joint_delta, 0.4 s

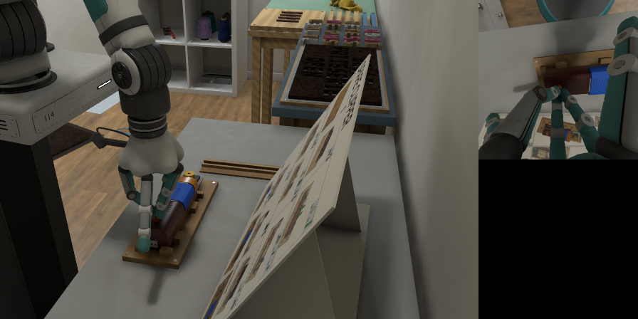R joints 18 17 132 0 30 -55, 425 -118 886, 1 0 -100, 80 61 0, 0, tips 0 -8 147, 112 -36 130, 7 4 149, -5 3 150, -112 -37 130. Torso joints 671. Base. Camera 788 -694 1364, -30 82 -50, 94 34 0

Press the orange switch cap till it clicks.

R500525497499484501500t500510495i494502505m492495493r509492495l505502504 T499 B500500500
